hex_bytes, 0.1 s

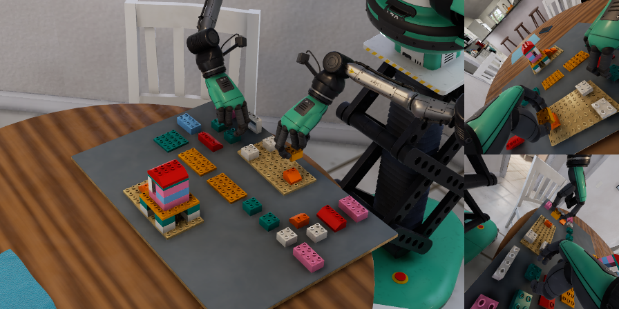R 11 1106 1524, 0 100 0, 58 0 -81, 40, tips 15 19 124, 24 75 125, 7 75 125, -10 40 66, -21 39 60. L 149 1061 1373, 1 100 0, 82 -1 57, 27, tips 15 -25 124, 24 -67 126, 6 -68 125, -10 -42 56, -22 -41 51. Base. Camera 1162, 1 62 79, 100 -1 0

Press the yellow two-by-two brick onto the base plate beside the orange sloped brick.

8008008008008008009638008008008008008008008008008008008008008008008537F08A4800800800DF17FA82480D7F97EB8108017F0804800800800800800800800800800
